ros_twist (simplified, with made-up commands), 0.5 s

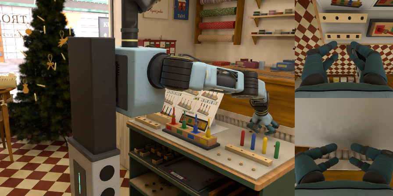R 714 -204 32, 47 8 -88, -18 98 0, 25, tips 19 -20 109, 19 21 109, -19 20 109, -19 -20 109. L 371 281 195, 0 -1 -100, 0 -100 1, 30, tips 18 23 131, 19 -23 131, -19 -23 131, -19 23 131. Base. Camera -482 -802 481, 60 77 -23, 79 -61 1

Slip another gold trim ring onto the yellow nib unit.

right_twist: {linear: {x: -0.023, y: -0.044, z: 0.109}, angular: {x: 0.00, y: 0.08, z: 0.00}}
right_gripper: {position: 0.025}
right_thumb: {thumb_x: 0.000, thumb_y: 0.000, thumb_z: 0.000}
right_index: {index_x: 0.000, index_y: 0.000, index_z: 0.000}
right_middle: {middle_x: 0.000, middle_y: 0.000, middle_z: 0.000}
right_ring: {ring_x: 0.000, ring_y: 0.000, ring_z: 0.000}
left_twist: {linear: {x: 0.000, y: 0.001, z: 0.000}, angular: {x: 0.00, y: 0.00, z: 0.00}}
left_gripper: {position: 0.030}
left_thumb: {thumb_x: 0.000, thumb_y: 0.000, thumb_z: 0.000}
left_index: {index_x: 0.000, index_y: 0.000, index_z: 0.000}
left_middle: {middle_x: 0.000, middle_y: 0.000, middle_z: 0.000}
left_ring: {ring_x: 0.000, ring_y: 0.000, ring_z: 0.000}
cmd_vel: {linear: {x: 0.000, y: 0.000}, angular: {z: 0.000}}
